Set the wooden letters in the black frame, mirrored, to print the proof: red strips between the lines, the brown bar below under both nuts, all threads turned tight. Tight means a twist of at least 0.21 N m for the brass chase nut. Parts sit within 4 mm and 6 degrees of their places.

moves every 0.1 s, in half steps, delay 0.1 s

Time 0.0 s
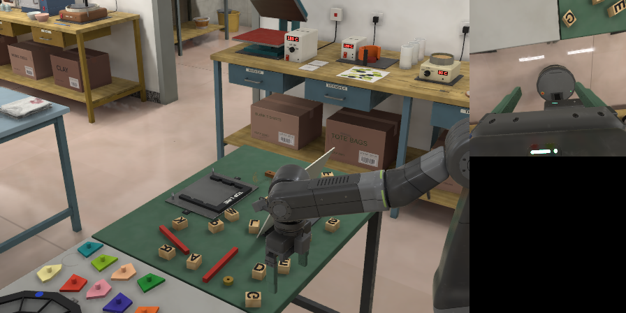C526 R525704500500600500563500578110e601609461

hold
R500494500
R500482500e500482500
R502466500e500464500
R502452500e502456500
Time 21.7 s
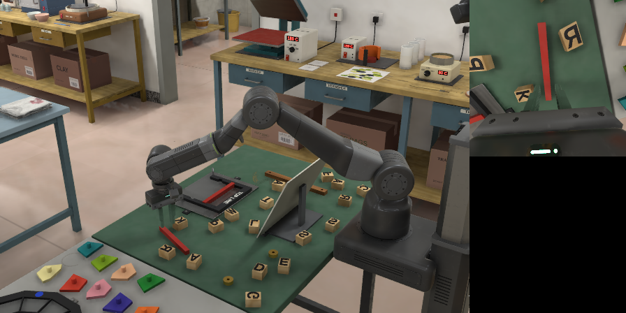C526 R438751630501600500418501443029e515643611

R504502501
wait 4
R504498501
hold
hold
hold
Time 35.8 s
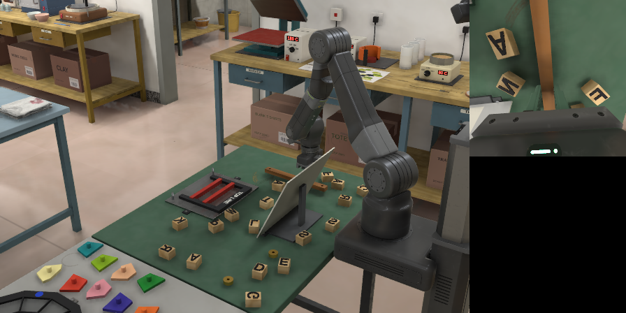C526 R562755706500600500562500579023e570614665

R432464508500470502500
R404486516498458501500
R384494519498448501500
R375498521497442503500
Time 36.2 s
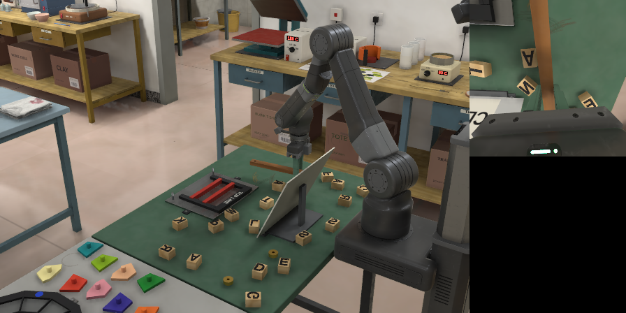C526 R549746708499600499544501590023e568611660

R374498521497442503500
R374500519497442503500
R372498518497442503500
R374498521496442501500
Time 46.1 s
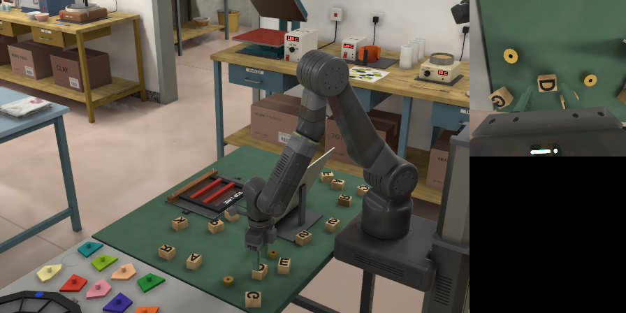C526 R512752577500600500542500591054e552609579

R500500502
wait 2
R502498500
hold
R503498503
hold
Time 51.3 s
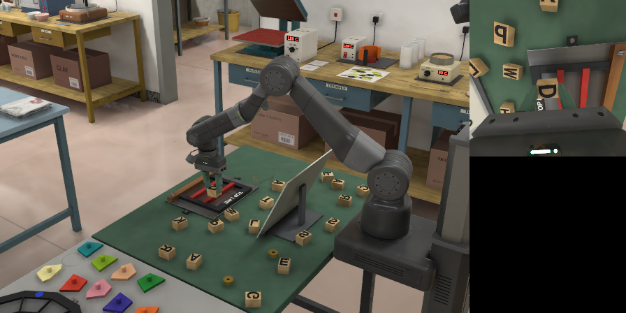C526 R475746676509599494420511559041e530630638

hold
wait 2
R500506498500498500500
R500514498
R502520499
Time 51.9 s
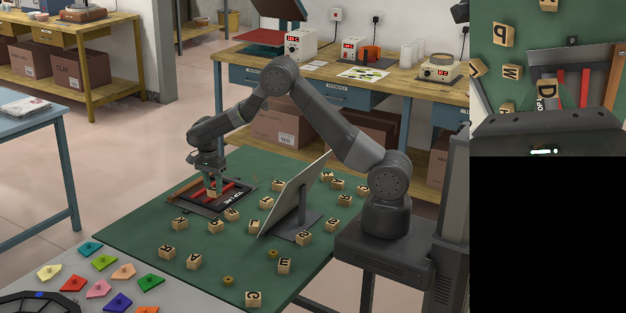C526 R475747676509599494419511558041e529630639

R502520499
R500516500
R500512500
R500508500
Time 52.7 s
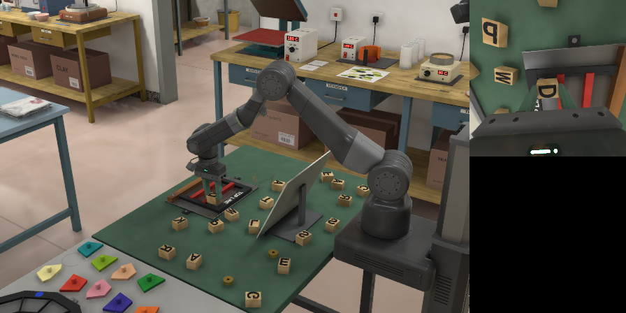C526 R475753676506600496419508558041e528632639

R500510498508500510500
R500510498504500507500
R500508500
R500504500
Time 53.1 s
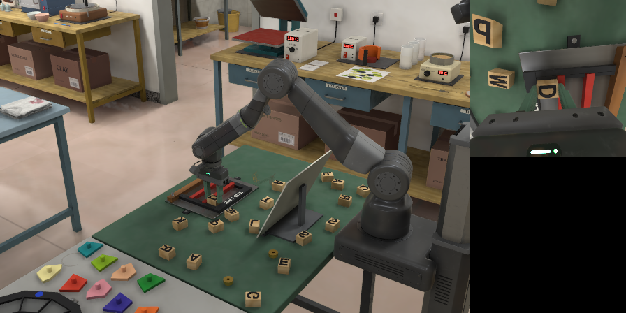C526 R475756676501600500419501559041e528631638

R500500500501498502500
hold
hold
R500498500500500500510
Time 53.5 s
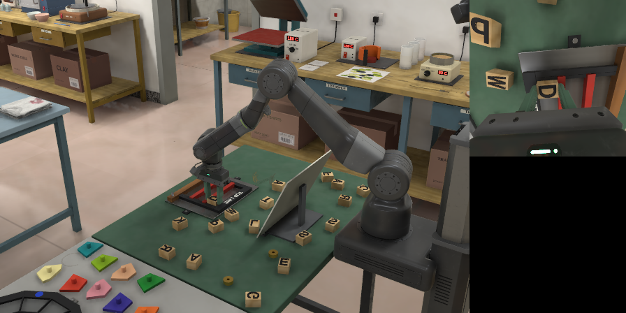C526 R475756676500600500419500558041e528632638

R500498500500500500508
hold
hold
hold
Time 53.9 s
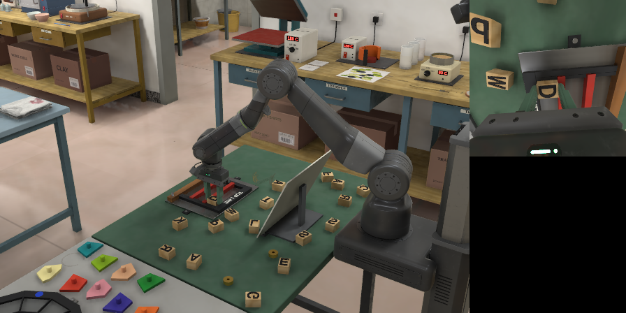C526 R475756676500600501419500558049e528632638

hold
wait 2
R502486499
R501472496500500500505
R497458485
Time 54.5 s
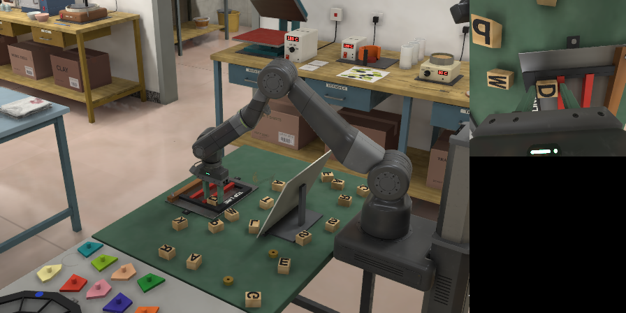C526 R474754675500600500419500558049e528631638

R489454469
R474468438
R460488412
R452498394500498500500
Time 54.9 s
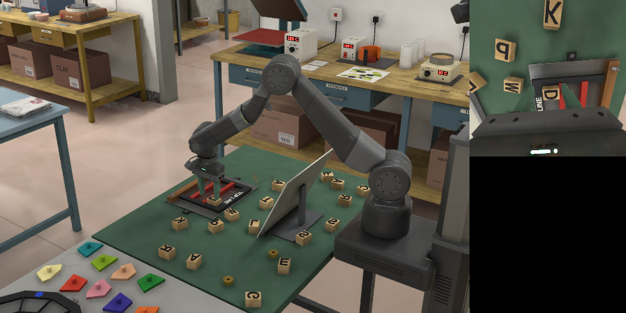C526 R470747666500600501419500558054e530626632

R450500385
R448500382
R448500382500498502500
R448498384
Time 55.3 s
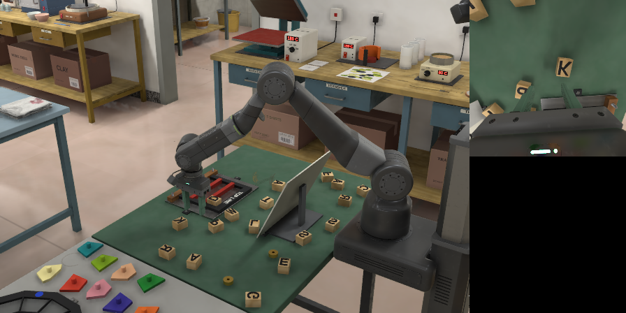C526 R459748641500600501418500558054e526628618

R448498384
R448498384498498500500
R451498389
R460502410
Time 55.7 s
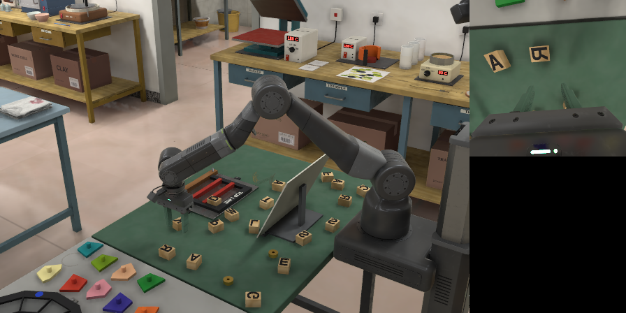C526 R447747615500600501417500556054e521633604

R471506433
R487514462
R496518485
R500514498
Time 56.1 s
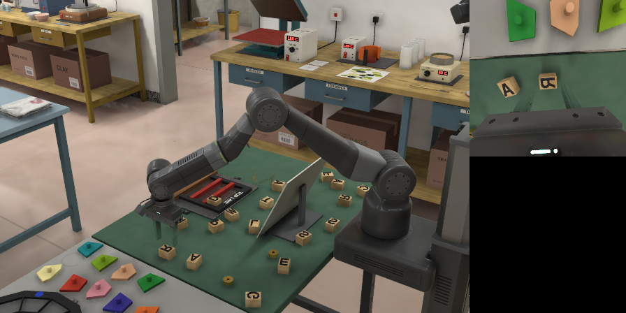C526 R441750603501600501417500556054e518639596

R502508500
hold
hold
R502498500
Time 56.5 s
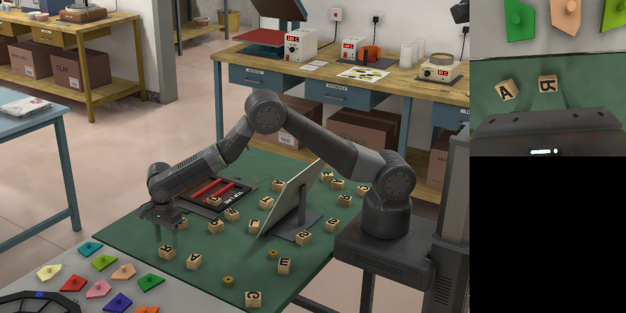C526 R441752603500600500417500556054e517640596

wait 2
R502506500
R502514500
R502520500
R502522500500498502500
R502518500
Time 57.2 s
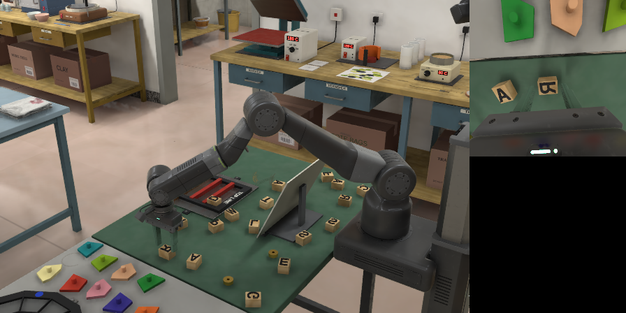C526 R441755603500600500417500556054e516642596

R504510501
hold
hold
hold
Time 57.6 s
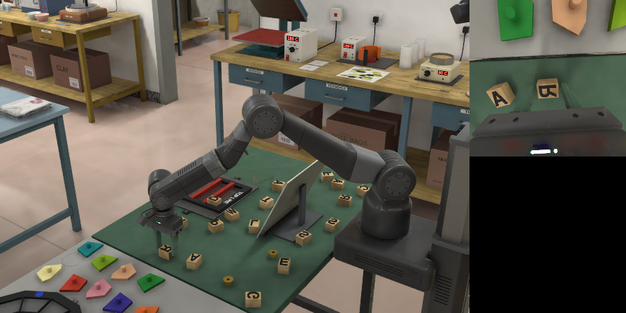C526 R441758603500600500417500555054e515644596

R502498500500500500476
hold
hold
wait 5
R502486500
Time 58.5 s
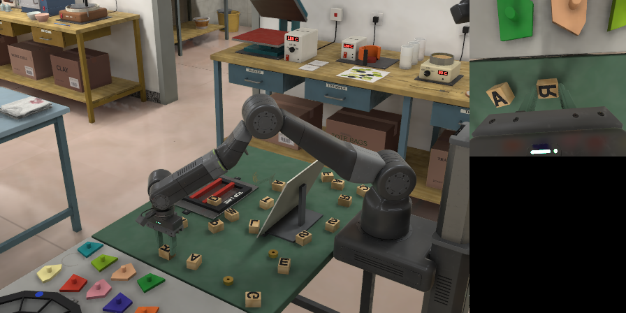C526 R441758603500600500417500555041e515644596

R504470501
R505446505
R509430514
R522444538499502498500
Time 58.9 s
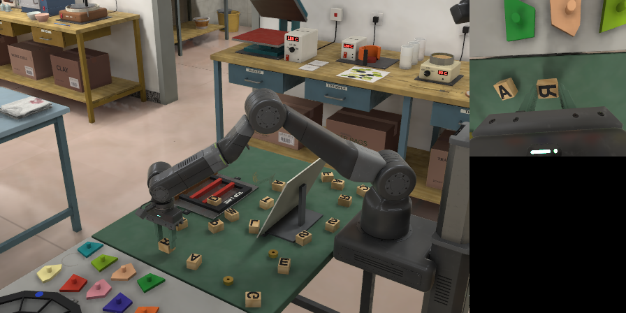C526 R441750604499600500417500555041e517640596

R535470566
R545490593499502498500
R554496608499500498500
R558498615497500495500
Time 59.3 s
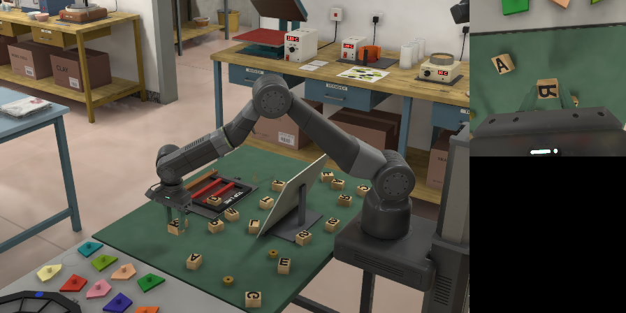C526 R449744620501600499418502557041e522632604

R558498615497502495500
R558498615
R560498616499502496500
R560496618
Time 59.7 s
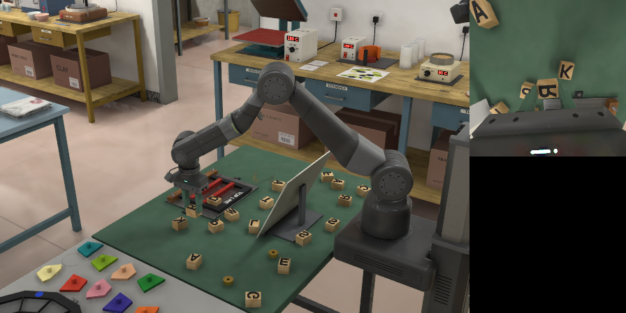C526 R461744645504600497418505557041e526628618

R558498617499502496500
R557498613497502495500
R554500608
R546500591499500498500
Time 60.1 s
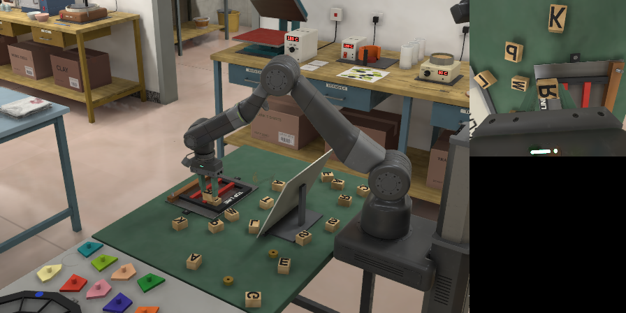C526 R473744670507600494419509558041e530627633

R535502568
R522504538
R511506515
R503506503
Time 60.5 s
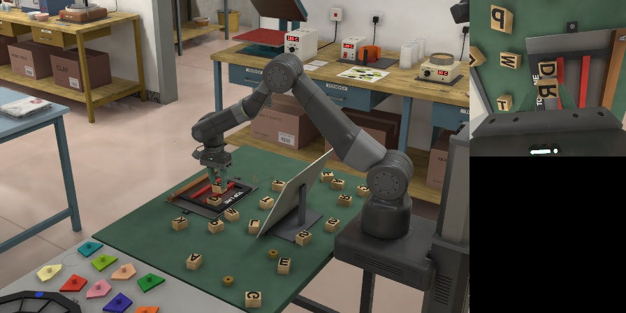C526 R480745682508599494419510558041e532628642

hold
hold
hold
R502506499500502500500
R502514499
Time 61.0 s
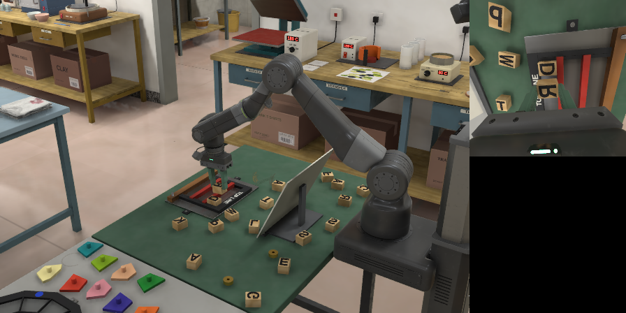C526 R480746683508600494419510558041e532629642

R500520498
R500520498
R501516496
R501512496
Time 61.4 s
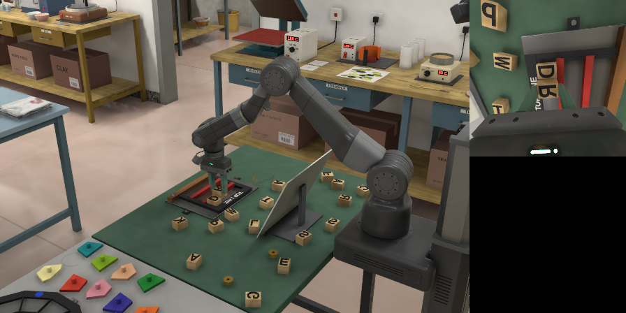C526 R479751682508599494420510559041e530631643

R498508500
R498504501
R500504500503500505500
R502508500506500510500
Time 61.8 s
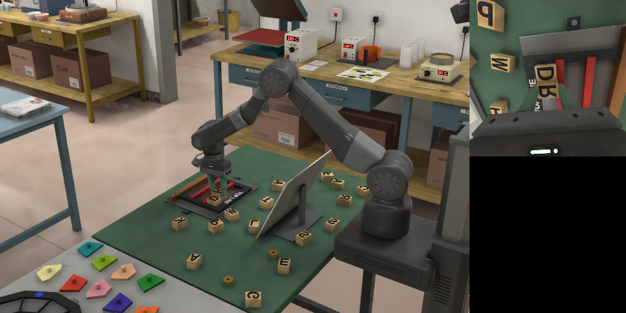C526 R479753682508599494420510559041e529633643

R502510500508500510500
R502512499508500510500
R500510498
R500508500503500503500
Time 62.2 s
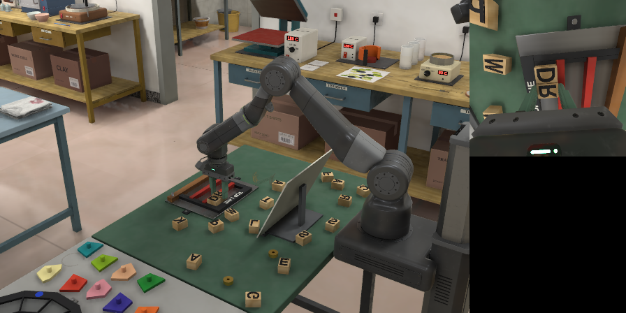C526 R479755682501600499419501559041e530631642

hold
hold
R500500500500500500510
R500500500500500500508
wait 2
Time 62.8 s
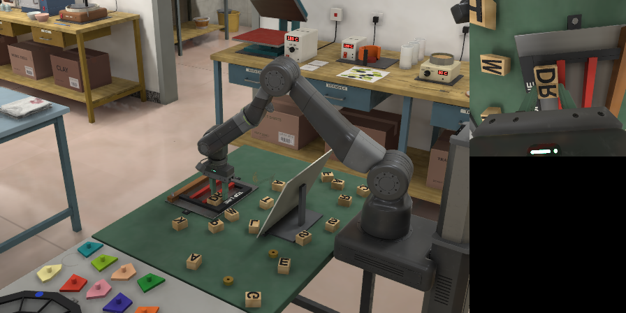C526 R479756682500600500419500559041e530631642

hold
hold
hold
hold
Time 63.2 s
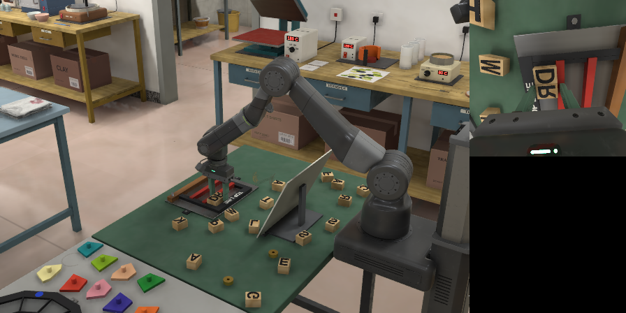C526 R479756682500600500419500559049e530631642

hold
R502484499
R506468499500502502505
R519458505500514502500
R541458510500530500500
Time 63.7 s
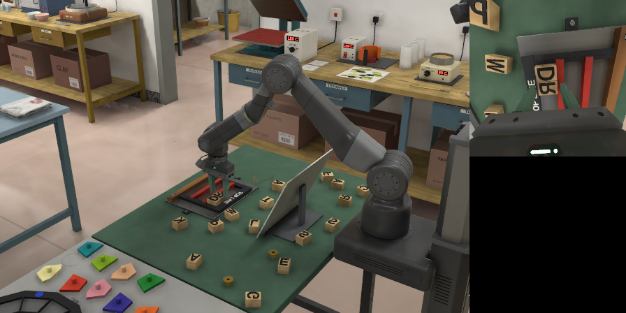C526 R480752682500600500420500560049e532629641

R573472520500554500500
R602490529500578500500
R620498533500592500500
R627498535500598500500
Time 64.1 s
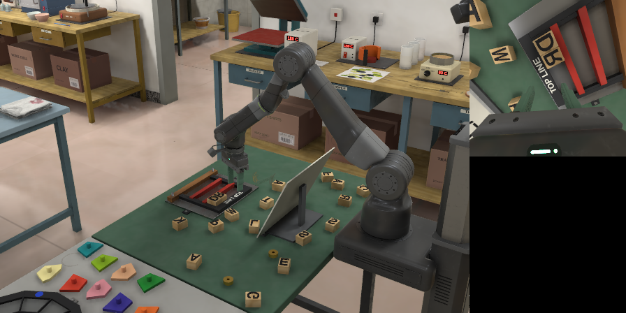C526 R497747687499600500456500590054e541621643

R629498536498600500500
R629500536498602500500
R629500536500602498500
R629500536500600498500
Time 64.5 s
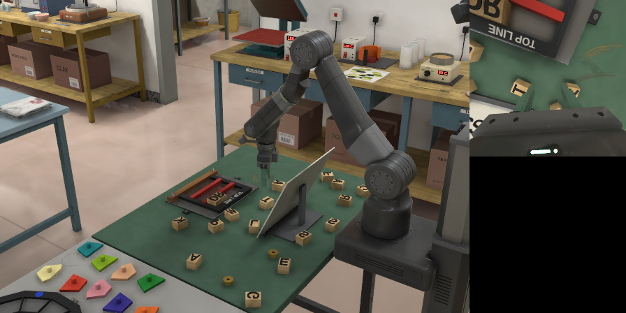C526 R525747695499600500530501595054e554614650

R630498534500600498500
R630498532500602498500
R632500526500602500500
R633500522500600500500
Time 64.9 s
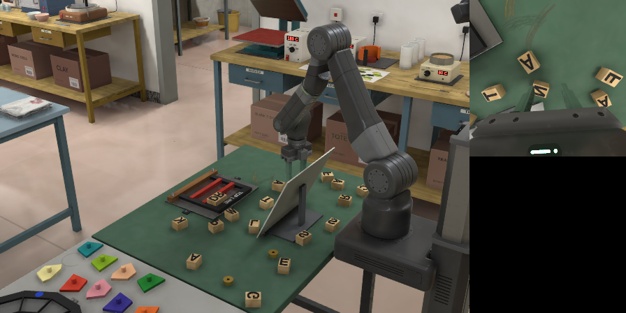C526 R553747702500600500588500548054e567610656

R632498518500600498500
R626498514500596498500
R608502512500582498500
R584506510500564498500
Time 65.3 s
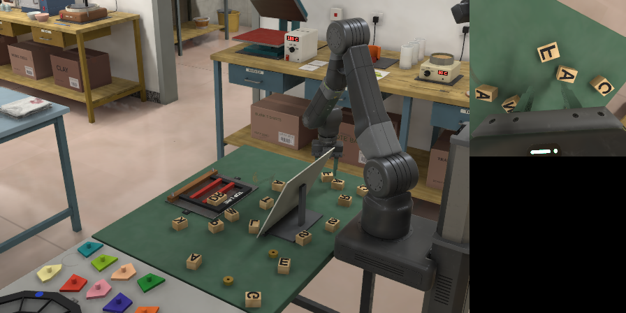C526 R581747706499600500597501477054e582607662

R548514506500538498500
R520520501500516500500
R506516499
R500510498
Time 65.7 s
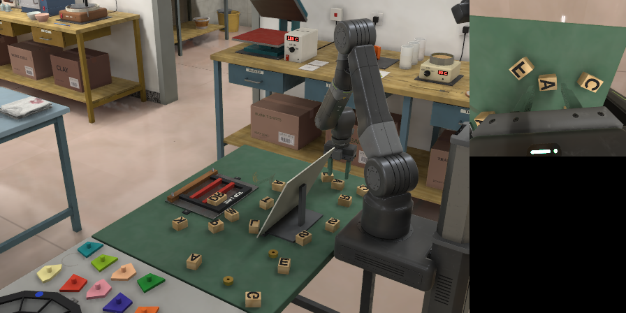C526 R590751707499600500589500454054e588609667

hold
hold
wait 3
R499500498
hold
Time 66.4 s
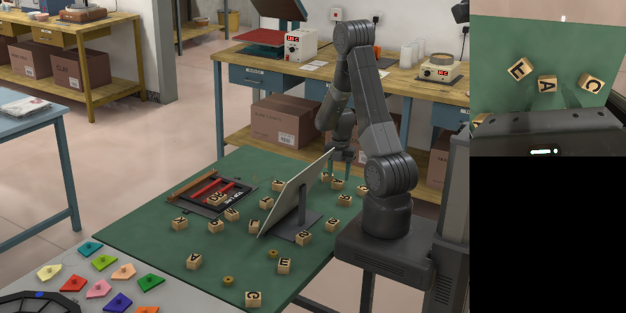C526 R590752707500600500589500454054e587610668

R499498496
hold
hold
R500508498
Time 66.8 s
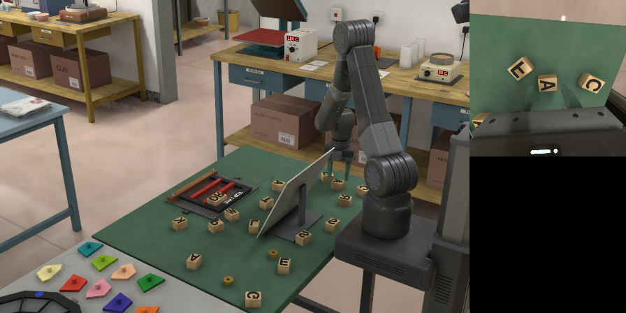C526 R590752707500600500589500454054e587609668

R500516498
R500522498
R500524498
R500520498
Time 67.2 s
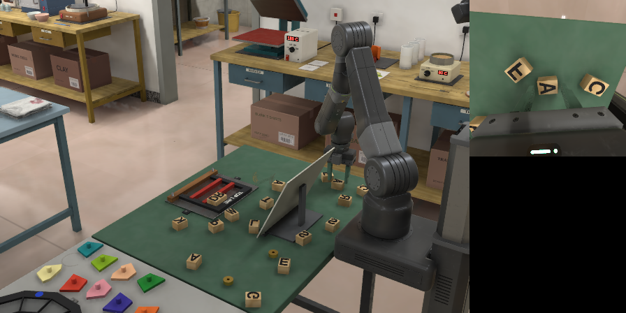C526 R590756707500600500589500454054e586611670

R500510498
R500504498
hold
hold
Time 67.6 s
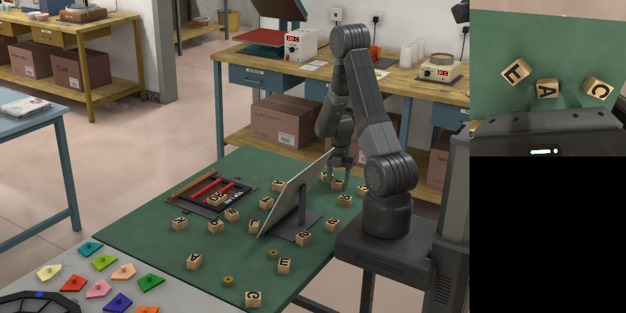C526 R590758707500600500589500454054e585614673

hold
R499498498502502499476
hold
R501498496500500500500
hold
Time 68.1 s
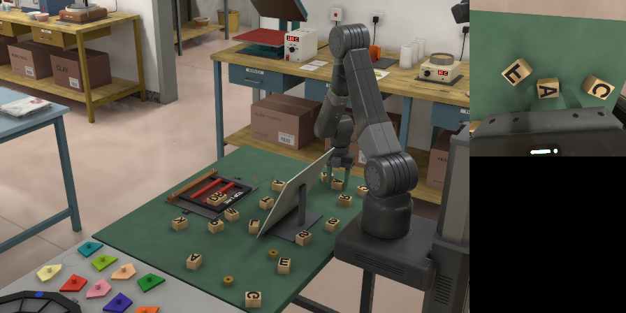C526 R590758707500600501589500454052e585614673

hold
hold
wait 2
R499486498
R499468498
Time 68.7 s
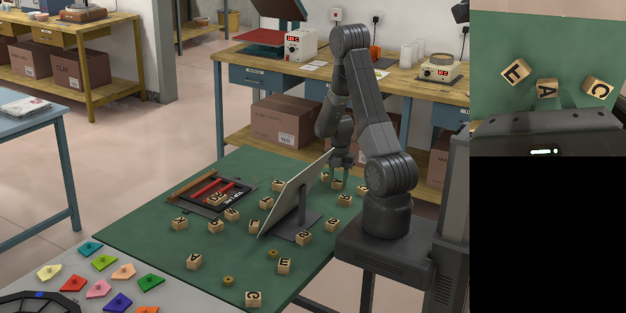C526 R590758707500600500589500454041e585614673

R495444497
R483432494
R453448489499502498500
R421474485499504498500
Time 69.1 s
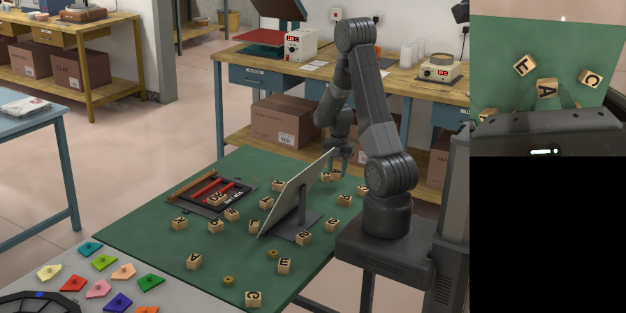C526 R587746707500600500588500453041e587607664

R393492482499504498500
R378496477499504498500
R370498475499504498500
R368500474498506500500
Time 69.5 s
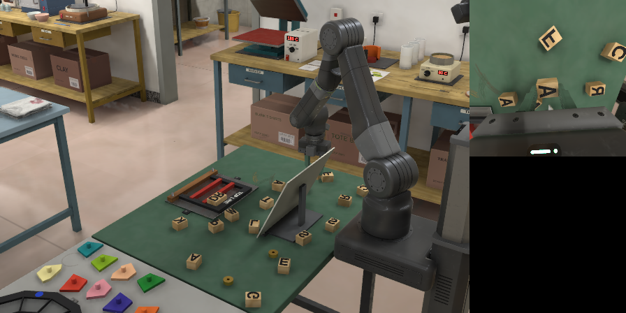C526 R563744703503600499587497451041e576606657

R370500475498506500500
R370500475499506498500
R370500475499506498500
R370500477498504500500
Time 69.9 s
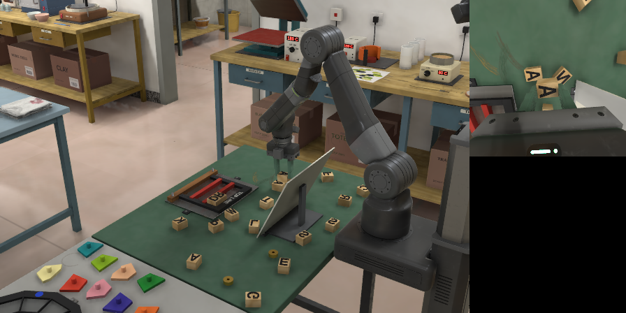C526 R535745697506600498585494447041e561610652

R370498477496504499500
R372498475497506497500
R372500475499506498500
R376500476498504500500
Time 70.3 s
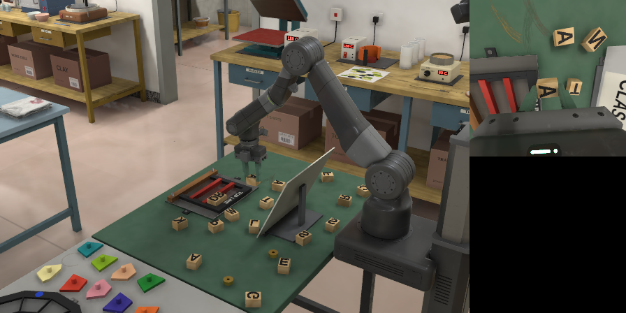C526 R506744692508600496582491444041e547618648

R396500481498504500500
R421502485498504500500
R455506491
R482508498
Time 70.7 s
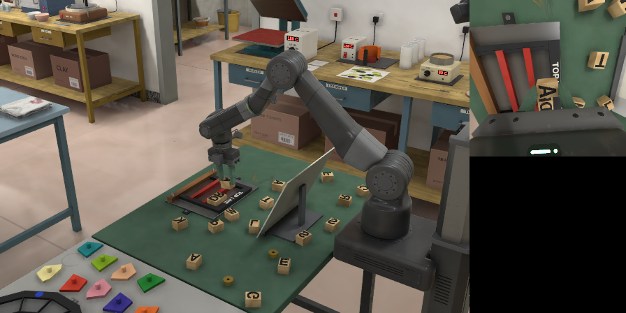C526 R485745689509599494580489442041e536627646

R496506499
R500502500
hold
hold
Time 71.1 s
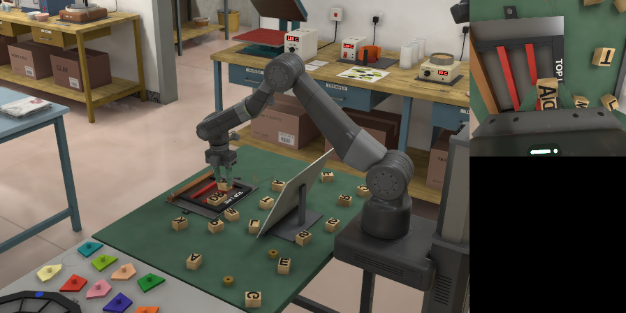C526 R484747688509599494581489442041e534629646

hold
hold
R504498501
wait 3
R502506499
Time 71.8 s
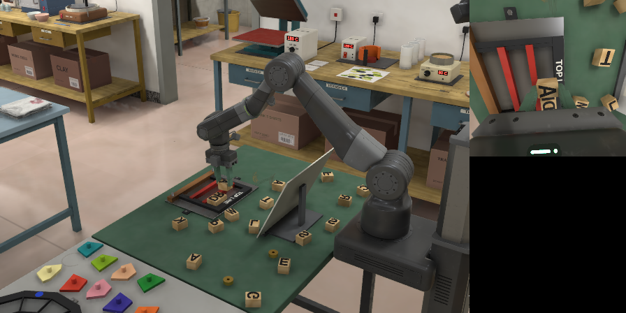C526 R484747689509599494581490442041e534629646

R502514499
R502518499
R502520499
R501518496
